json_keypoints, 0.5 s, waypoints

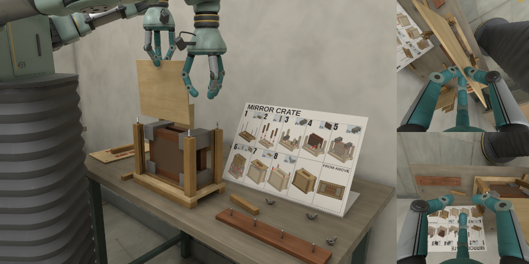R 596 -93 1160, 0 0 -100, -34 94 0, 41, tips 0 -28 146, 25 14 146, -25 14 147. L 457 77 1227, 0 0 -100, -66 -75 0, 1, tips 0 11 147, 6 -4 146, -6 -4 146. Base. Camera 603 -849 1261, -4 96 -26, 100 4 -1
{"right": {"points": [596.0, -93.4, 1279.8, 606.7, -121.7, 1159.8, 586.1, -64.6, 1159.8], "thumb": [0.0, -28.4, 146.4], "index": [24.5, 14.3, 146.4], "middle": [-24.5, 14.2, 146.9]}, "left": {"points": [456.6, 77.0, 1347.2, 450.1, 69.6, 1227.2, 463.7, 85.3, 1227.2], "thumb": [0.0, 11.0, 146.7], "index": [5.8, -4.1, 146.2], "middle": [-5.6, -4.3, 145.6]}, "base": [0.0, 0.0, 0.000]}

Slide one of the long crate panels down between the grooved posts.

{"right": {"points": [595.8, -93.3, 1279.9, 606.5, -121.4, 1159.9, 586.1, -65.0, 1159.9], "thumb": [0.0, -28.5, 146.4], "index": [24.6, 14.4, 146.3], "middle": [-24.8, 14.4, 147.0]}, "left": {"points": [459.1, 78.8, 1319.1, 449.4, 70.2, 1199.4, 462.4, 85.4, 1198.9], "thumb": [0.0, -0.5, 141.0], "index": [-7.1, 3.8, 137.2], "middle": [6.8, 3.6, 137.7]}, "base": [-0.7, 0.6, 0.000]}
